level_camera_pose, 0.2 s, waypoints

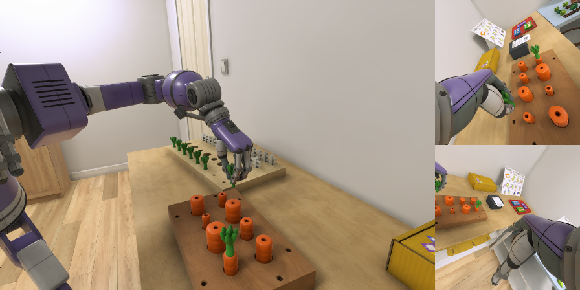R -315 108 297, 0 100 0, 84 0 -55, 96, tips 15 -12 123, 21 106 124, 4 106 125, -13 107 122. L 25 259 515, -1 100 0, -71 -1 71, 4, tips 15 -36 124, 24 -55 125, 6 -55 125, -10 -41 57. Base. Camera 391, -2 32 95, 100 5 0
R421527324500600500584500445096t500500500i500500500m500500500r500500500 L506565379499600500429499571004t500500500i500500500m500500500r500500500 B500500500

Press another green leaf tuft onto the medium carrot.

L514558350500600500441500581000t502488496i498507498m500506498
